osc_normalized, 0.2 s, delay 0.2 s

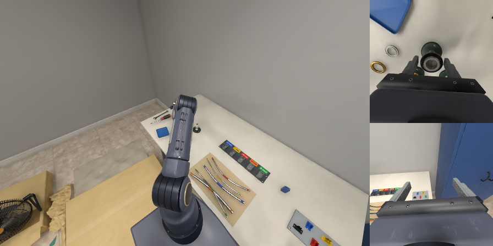R 247 -390 568, 93 -3 -37, 0 -100 9, 110. L 404 662 69, 0 0 -100, 95 32 0, 66. Base. Head 55 45. Camera 18 68 799, 41 58 -71, 82 -58 0

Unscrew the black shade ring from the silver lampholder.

[0.000, 0.000, 0.000, 0.000, 0.000, 0.000, -1.00, 0.001, 0.003, 0.004, 0.005, -0.012, -0.045, 0.11, 0.000, 0.000, 0.000, 0.000, 0.000]
